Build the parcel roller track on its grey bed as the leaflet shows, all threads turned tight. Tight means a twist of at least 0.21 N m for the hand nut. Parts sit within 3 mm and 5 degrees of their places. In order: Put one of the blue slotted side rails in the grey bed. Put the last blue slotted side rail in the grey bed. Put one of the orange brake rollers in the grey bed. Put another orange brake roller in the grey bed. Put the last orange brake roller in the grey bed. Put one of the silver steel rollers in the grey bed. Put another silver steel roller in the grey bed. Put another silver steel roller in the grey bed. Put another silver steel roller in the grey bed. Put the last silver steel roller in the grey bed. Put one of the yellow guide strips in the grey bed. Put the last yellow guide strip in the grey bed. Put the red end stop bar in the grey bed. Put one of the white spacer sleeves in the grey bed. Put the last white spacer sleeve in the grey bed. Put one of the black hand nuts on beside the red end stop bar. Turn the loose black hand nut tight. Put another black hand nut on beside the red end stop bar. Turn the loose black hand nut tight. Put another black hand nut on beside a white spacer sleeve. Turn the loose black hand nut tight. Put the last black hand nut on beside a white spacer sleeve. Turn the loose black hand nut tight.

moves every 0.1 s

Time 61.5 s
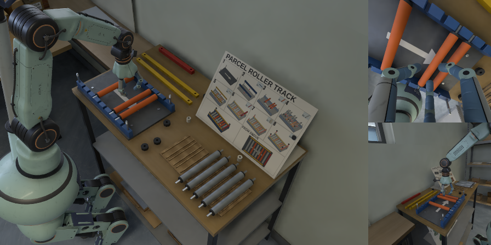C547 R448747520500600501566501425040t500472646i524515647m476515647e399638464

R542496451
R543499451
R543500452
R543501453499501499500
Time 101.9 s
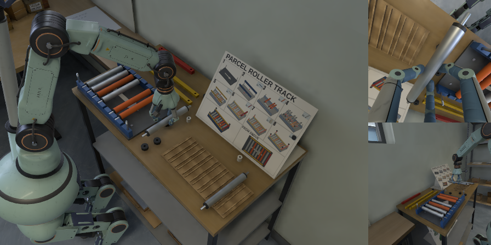C547 R484743478501600498434502575033t500480648i522515646m478515646e410641462

R457498551
R456499552
R456501552
R457503551
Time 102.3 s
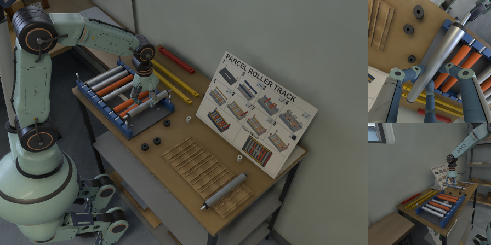C547 R465743500501600498434502575033t500480648i522515646m478515646e400638462

R457505551501499501500
R458509550
R459513549
R465520543
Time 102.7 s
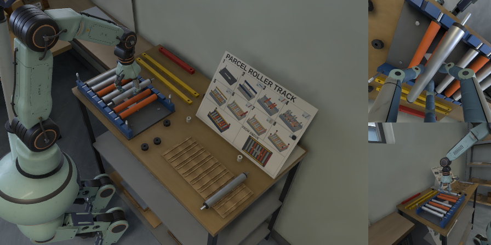C547 R447748521501600498433502574033t500480648i522515646m478515646e400638465

R473524533
R485522519
R495516508
R500509502
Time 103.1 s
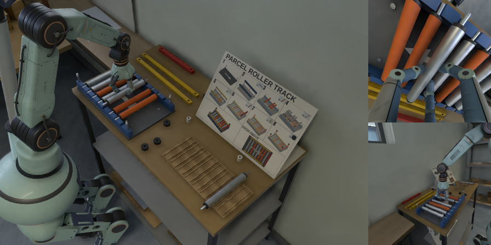C547 R442756528501600499433501574033t500480648i522515646m478515646e403641471

hold
hold
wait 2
R499502501
R498506502499500501500
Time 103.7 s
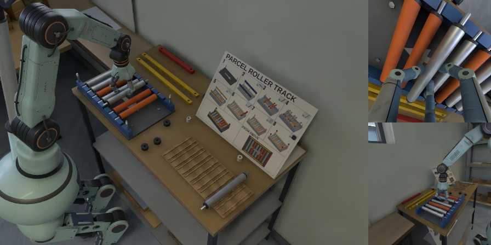C547 R442757529501600499433501574033t500480648i522515646m478515646e403641472

R499508502
R500509501
R500509500
R500507500
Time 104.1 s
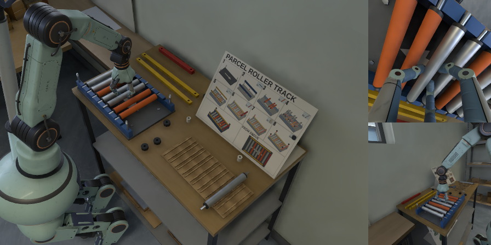C547 R441761529500600498433501574033t500480648i522515646m478515646e405642475

R500503500
hold
hold
R500500500t500515494i500499501m500499501
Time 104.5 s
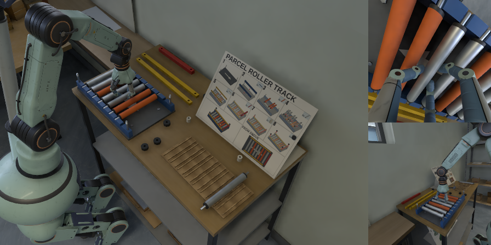C547 R441762529500600498433501574033t500480648i522515646m478515646e406642475

R499500501t500505498i500499500m500499500
R498500502t500499500i501500500m499500500
R497500503t500496500i503500499m497500499
Rt500496500i504501500m496502500
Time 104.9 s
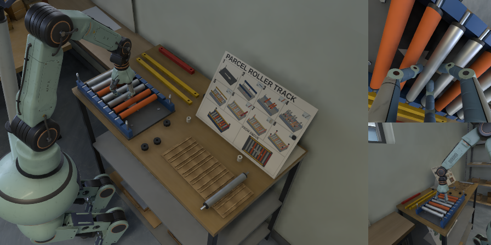C547 R441762529500600498433501574037t500475648i523515646m477514645e406642475

Rt500498499m496503500
Ri504503500
Rm496504501
Ri503504501m496505501
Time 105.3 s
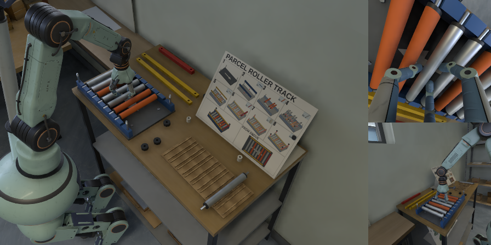C547 R441762529500600498433501574040t500474648i526515645m475514645e406642475

Ri503504501m495505501
R499499501i503505501m495506501
R500493501
R503485498m496506501
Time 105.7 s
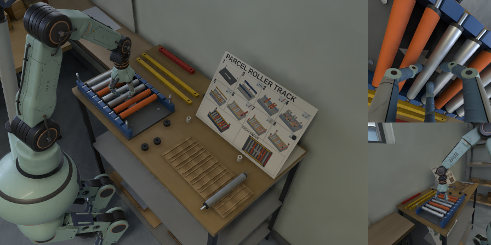C547 R441760529500600498433501574046t500474647i528518646m472518646e405642475

R509476490i502503501
R518472478t500496500i498498500m502499500
R529475466500501500500t500497499i495495500m505495500
R536480459m505494500
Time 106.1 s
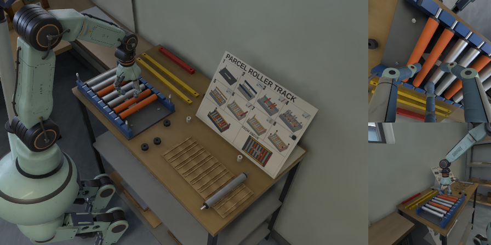C547 R450749518500600499434501575045t500471647i526517647m473517646e401639467

R539485455
R541490453t500501500i499498500
R542494452
R542496453
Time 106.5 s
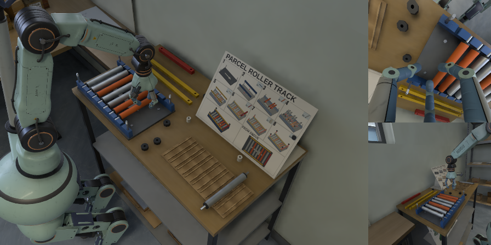C547 R468745498499600499434500575040t500472647i524514647m476514646e402639463

R542498452
R542500452499501499500
R542502452
R542503452
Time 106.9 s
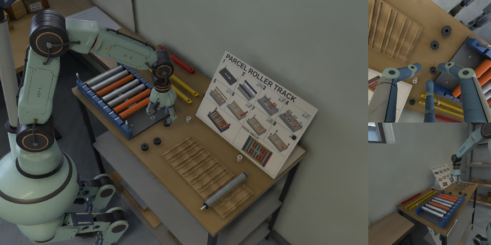C547 R486744477499600499434500576040t500472647i524514647m476514646e410641462

R542504452
R542505452
R542506452
R542507452499501499500
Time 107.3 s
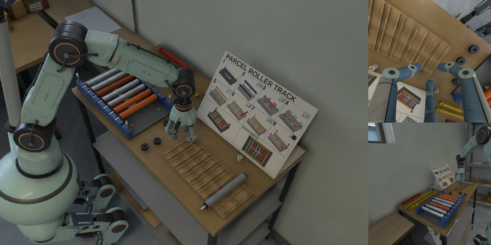C547 R504746456499600499435500576040t500472647i524514647m476514646e423647459

R541509453
R542510453
R542511453
R541513453
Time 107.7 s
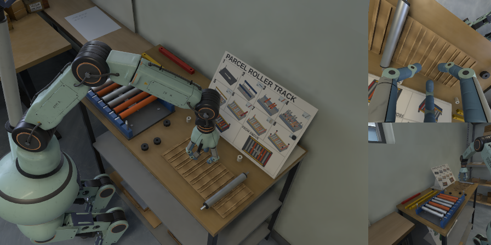C547 R521750436499600499435500576040t500472647i524514647m476514646e439658451

R540515454
R537516457
R530517465
R521517477
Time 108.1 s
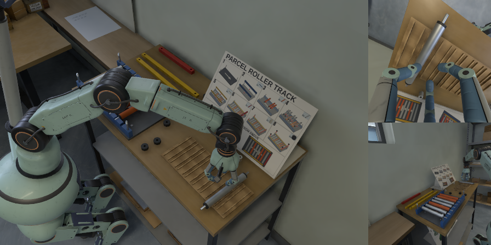C547 R536756419499600499435500576040t500472647i524514647m476514646e453674441

R511516488500501499500
R504512496
hold
hold
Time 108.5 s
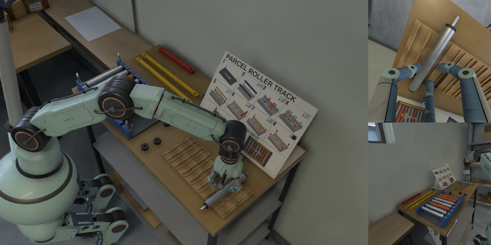C547 R537760417499600499436501577040t500472647i524514647m476514646e456679439

hold
hold
hold
R500504501
R500508501
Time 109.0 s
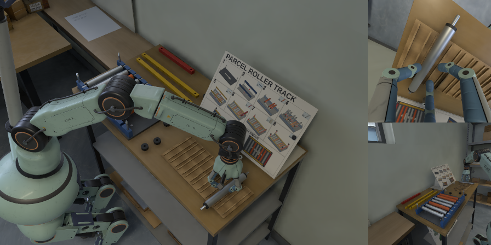C547 R537761417500600499436501577040t500472647i524514647m476514646e456679439

R500513500500499500500
R499516500
R499514501
R500510501
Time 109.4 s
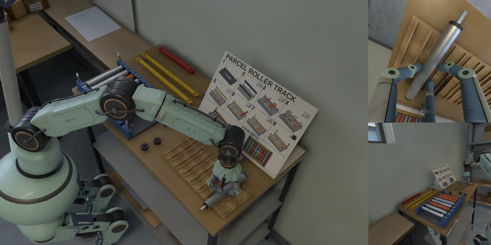C547 R537767417500600499435501576040t500472647i524514646m476514646e457681439

R500505500
R500504500
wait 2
Rm500499501
R500503500
R500501500
Rt500501499i500500501
hold
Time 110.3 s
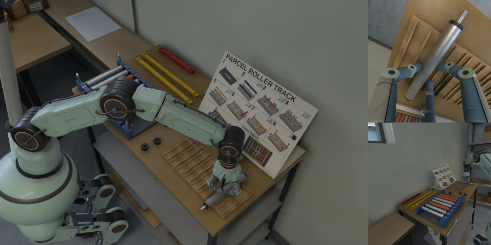C547 R537767417500600499435501576040t500471647i524514647m476514647e457681439

hold
Rt500504500i499499500m501499500
Rt500510503i498499500m503499500
Rt500509502i497499499m504498499
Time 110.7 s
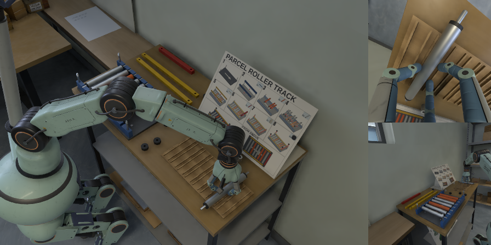C547 R537767417500600499435501576038t500473648i523513647m477514647e457681439

Rm504498500
Rm501498499
Ri500498500m500498500
Ri501497500m498498499
Ri502497500
Ri503497500m497497499
Rm497497500
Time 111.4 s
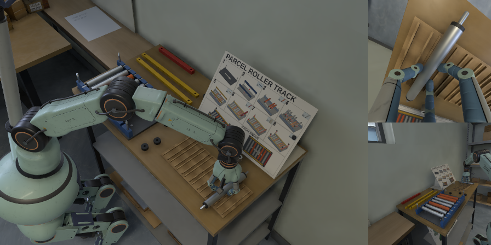C547 R537767417500600498435501576035t500476650i523513647m477513646e457681439

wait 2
Rt500522492i499500500m502501501
Rt500523492i498500500
Rm503501502
R499502501500500501500i497493499m503495501
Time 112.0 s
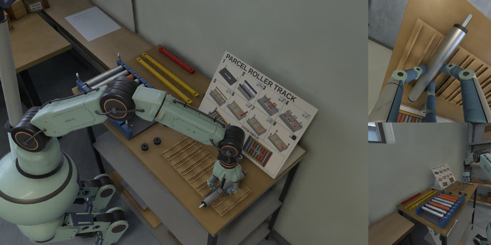C547 R537767417500600499435501576035t500483648i523519647m477519648e457681439

Ri497487498m503489499
Ri496483497m503483496
Ri494482495m502484496
hold
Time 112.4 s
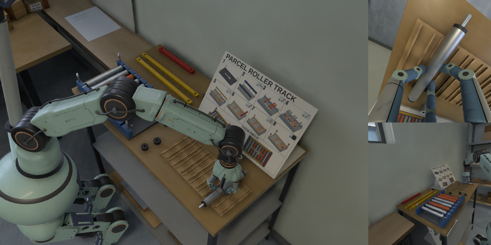C547 R537767417499600498435501576034t500482649i523518647m477517648e457681439

Ri500494499m500494498
Ri500490498m499491497
Ri500486497m497488497
Ri498484496m498486496
R500500500i496483496m501485496
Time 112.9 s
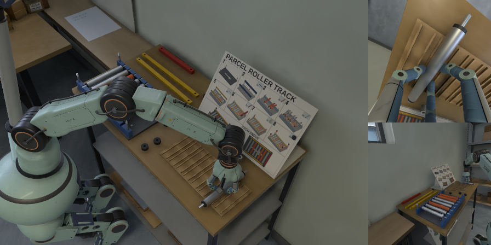C547 R537767417499600498435501576035t500482649i523518647m476518647e457681439

R499496501i495482495m503484495
R497491504
R489484513
R481479522
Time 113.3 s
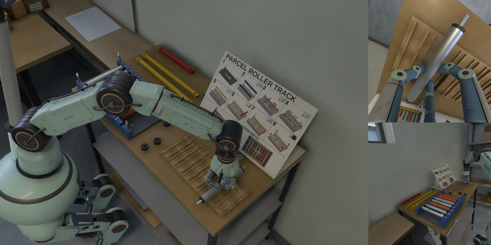C547 R534762421499600498435501576034t500480650i523515646m477514645e455677441

R472475532
R466474539
R463474543
R461476545500499500500
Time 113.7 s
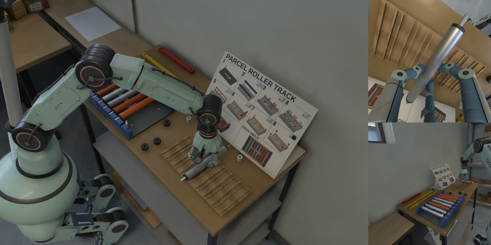C547 R519752438500600498435501576034t500479650i523514646m477514645e441660450

R461478545
R461480545
R460481546
R461483546
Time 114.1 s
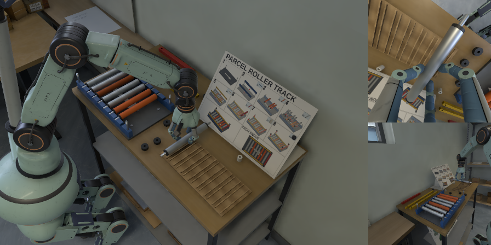C547 R502744458501600498435502576034t500479650i523514646m477514645e424648458

R461485547501499501500
R460487547
R459489547
R459492548
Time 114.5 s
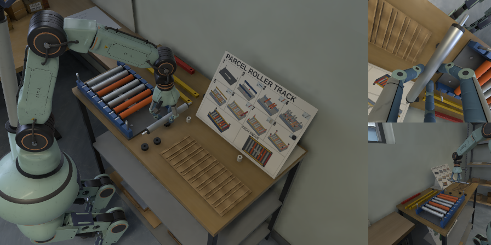C547 R485739478501600498434502575034t500479650i523514646m477514645e409641462

R459497548500499501500
R459503548
R462512545
R466521540
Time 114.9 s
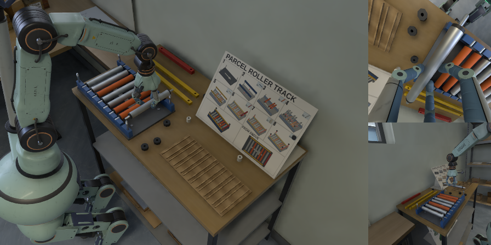C547 R468742498501600498433502574034t500479650i523514646m477514645e401638462

R476530529
R486535518
R494528508
R498518502
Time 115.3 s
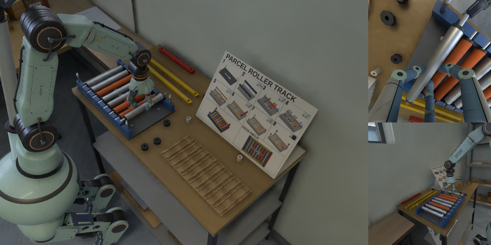C547 R462755505500600498433502574034t500479650i523514646m477514645e405640466

R500508500
hold
hold
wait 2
R499502501499500502500
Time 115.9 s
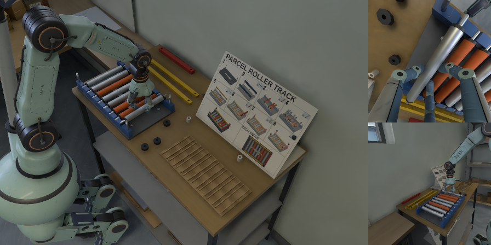C547 R462756505500600498433501574034t500479650i523514646m477514645e406640467

R499505501498499502500
R499508501
R499509501500500501500
R500509500
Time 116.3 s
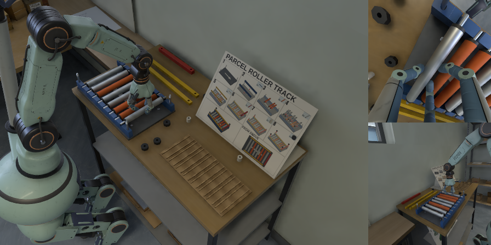C547 R462760505498600497433501574034t500479650i523514646m477514645e408642469

R501507500
R500504500
hold
hold
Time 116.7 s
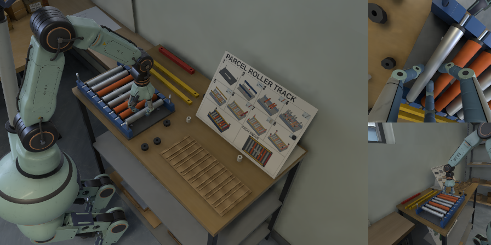C547 R462762505497600497433501574034t500479650i523514646m477514645e410642469

R499500500t500515494i500499500m500499501
R499500501t500505498m500500501
Rt500499500i501500500m499500500
R498500502t500496500i503500500m497500499
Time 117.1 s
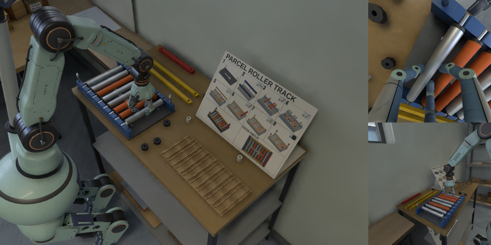C547 R462762505498600497433501574036t500477650i523516646m476515646e410642469

R498500502t500495500i505501500m495501500
Rt500489497i506502500m491504501
Rt500492495i503501500m490506501
Rt500498497i503501501m490507502
